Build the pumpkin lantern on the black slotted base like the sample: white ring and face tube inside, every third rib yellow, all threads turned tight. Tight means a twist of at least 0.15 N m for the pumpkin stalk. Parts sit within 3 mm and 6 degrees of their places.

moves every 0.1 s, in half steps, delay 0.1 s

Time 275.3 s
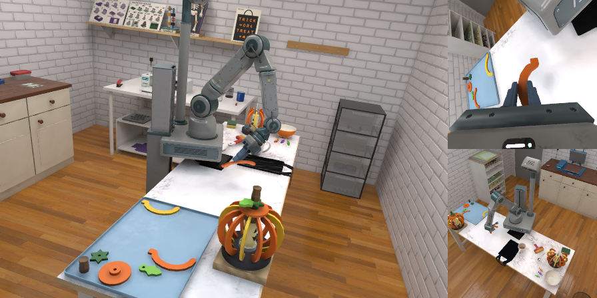C523 R532658583437574476543558569019e541534619

R542490601481500486500
R537490604483500485500
R532490607484502483500
R526490605484502483500
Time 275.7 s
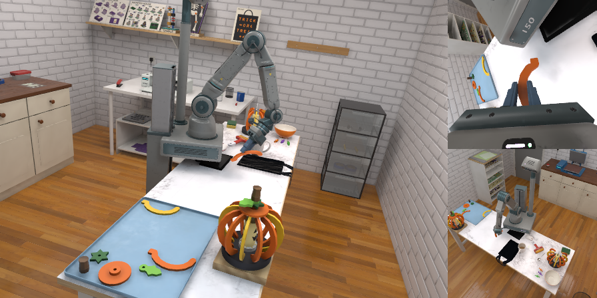C523 R541656605445576465549563560019e539530633

R522492608484502483500
R517492609486502484500
R513492610486500482500
R508492610487500480500
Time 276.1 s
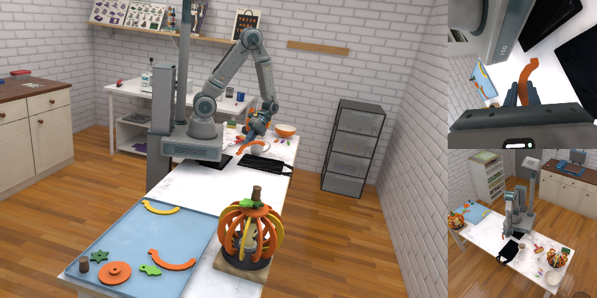C523 R546654628455578456558563552019e536528646

R504494611487502480500
R500494610489502480500
R496496609491500481500
R492496610491500479500
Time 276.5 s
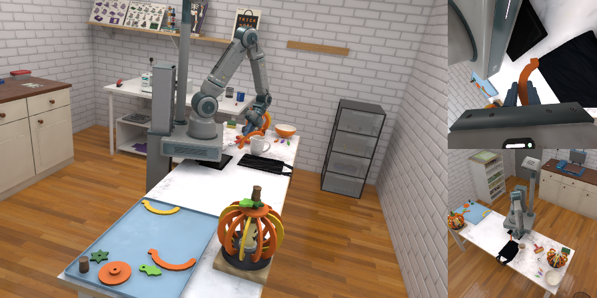C523 R547652652467579448568558545019e532528659

R490496609491502479500
R488496609492502477500
R488496609494500477500e489516553
R484496610494500477500e491518554
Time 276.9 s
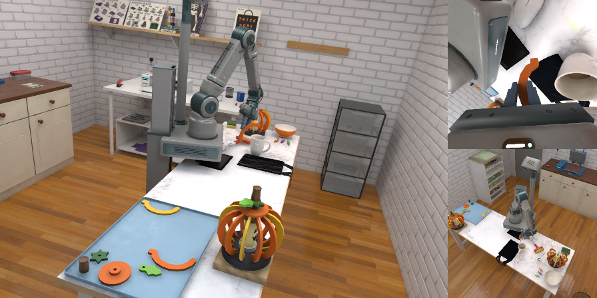C523 R545651676480580443577549541019e528530671

R484496608494502477500
R482498609496500476500
R482498609498500477500
R480498609498500477500
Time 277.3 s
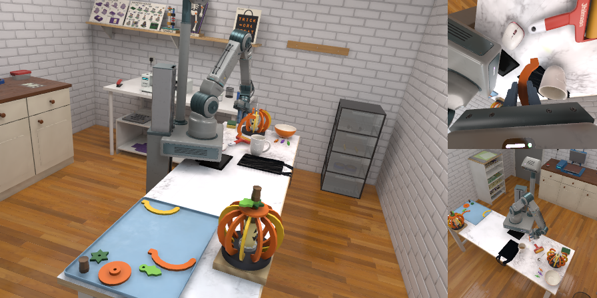C523 R541651700494579440584537539019e526534684

R482498609498500477500
R482500609501500475500
R484502610503500476500
R486504608503500476500
